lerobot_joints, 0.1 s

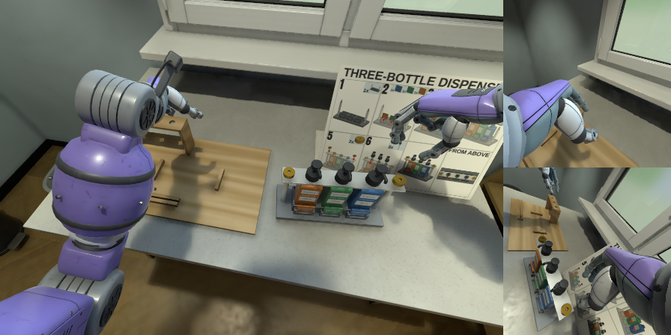R joints 133 82 -116 117 92 -46 -3, 451 -283 243, -1 1 -100, 80 60 0, 38, tips 15 21 124, 24 73 125, 6 73 125, -10 40 66. L joints 41 13 -11 126 1 -92 73, 538 157 242, 45 -45 -78, -71 -71 0, 26, tips 15 -19 124, 15 -76 126, 6 -44 74, -10 -41 66. Torso joints 457. Base. Head 3 54. Camera 147 4 573, 58 3 -81, 5 -100 0
{"right_j1.pos": 132.6, "right_j2.pos": 82.0, "right_j3.pos": -116.3, "right_j4.pos": 117.1, "right_j5.pos": 92.2, "right_j6.pos": -45.7, "right_j7.pos": -3.5, "right_grip.pos": 39, "right_thumb_x.pos": 14.7, "right_thumb_y.pos": 20.5, "right_thumb_z.pos": 124.1, "right_index_x.pos": 24.1, "right_index_y.pos": 73.2, "right_index_z.pos": 125.0, "right_middle_x.pos": 6.3, "right_middle_y.pos": 73.0, "right_middle_z.pos": 125.4, "right_ring_x.pos": -9.9, "right_ring_y.pos": 40.2, "right_ring_z.pos": 65.8, "left_j1.pos": 41.1, "left_j2.pos": 13.2, "left_j3.pos": -11.0, "left_j4.pos": 126.4, "left_j5.pos": 0.9, "left_j6.pos": -92.1, "left_j7.pos": 72.9, "left_grip.pos": 27, "left_thumb_x.pos": 14.9, "left_thumb_y.pos": -18.6, "left_thumb_z.pos": 124.3, "left_index_x.pos": 14.9, "left_index_y.pos": -75.5, "left_index_z.pos": 125.9, "left_middle_x.pos": 6.2, "left_middle_y.pos": -43.7, "left_middle_z.pos": 73.8, "left_ring_x.pos": -9.8, "left_ring_y.pos": -40.5, "left_ring_z.pos": 66.1, "t1.pos": 456.8, "forward.pos": 0.0, "left.pos": 0.0, "turn_left.pos": 0.0, "pan.pos": 2.9, "tilt.pos": 54.3}

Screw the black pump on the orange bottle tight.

{"right_j1.pos": 131.5, "right_j2.pos": 85.9, "right_j3.pos": -114.2, "right_j4.pos": 110.6, "right_j5.pos": 97.8, "right_j6.pos": -48.0, "right_j7.pos": -13.4, "right_grip.pos": 39, "right_thumb_x.pos": 14.2, "right_thumb_y.pos": 20.3, "right_thumb_z.pos": 124.3, "right_index_x.pos": 24.9, "right_index_y.pos": 72.8, "right_index_z.pos": 125.0, "right_middle_x.pos": 6.3, "right_middle_y.pos": 73.4, "right_middle_z.pos": 124.7, "right_ring_x.pos": -9.9, "right_ring_y.pos": 40.2, "right_ring_z.pos": 65.9, "left_j1.pos": 41.1, "left_j2.pos": 13.2, "left_j3.pos": -11.1, "left_j4.pos": 126.4, "left_j5.pos": 0.8, "left_j6.pos": -92.1, "left_j7.pos": 72.9, "left_grip.pos": 27, "left_thumb_x.pos": 15.1, "left_thumb_y.pos": -18.7, "left_thumb_z.pos": 124.3, "left_index_x.pos": 14.9, "left_index_y.pos": -75.2, "left_index_z.pos": 125.9, "left_middle_x.pos": 6.1, "left_middle_y.pos": -43.8, "left_middle_z.pos": 74.1, "left_ring_x.pos": -9.8, "left_ring_y.pos": -40.4, "left_ring_z.pos": 65.4, "t1.pos": 456.8, "forward.pos": 0.0, "left.pos": -0.1, "turn_left.pos": 0.0, "pan.pos": 2.8, "tilt.pos": 54.2}
